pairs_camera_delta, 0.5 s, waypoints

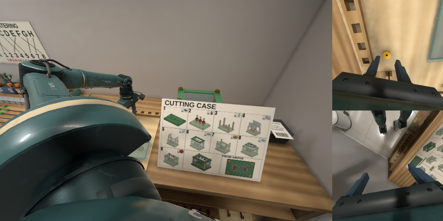R 315 128 96, 0 78 62, -61 -49 62, 110. L -204 22 741, 0 78 62, -45 56 -70, 42. Base. Head 53 38. Camera 543, 0 -78 -62

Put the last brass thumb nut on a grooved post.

R: position x=+0 y=+0 z=+0 | L: position x=+5 y=+31 z=+26 | base forward=+0 left=+0 turn_left=+0.0
